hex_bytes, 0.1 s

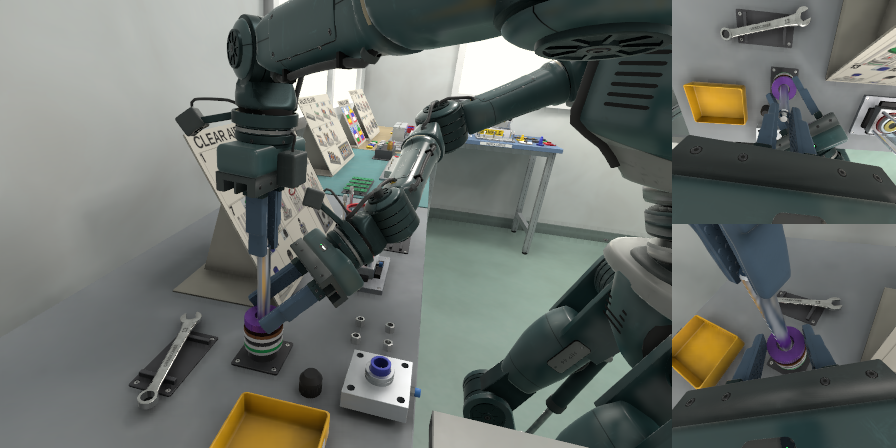R -71 291 424, -76 55 -34, -41 -1 91, 47. L -73 196 424, -1 100 0, 37 1 93, 15. Base. Camera 1143, 3 37 93, 100 -7 0

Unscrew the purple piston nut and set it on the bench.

800800800800800800A7E8008008007FE800ADEFFF800800800
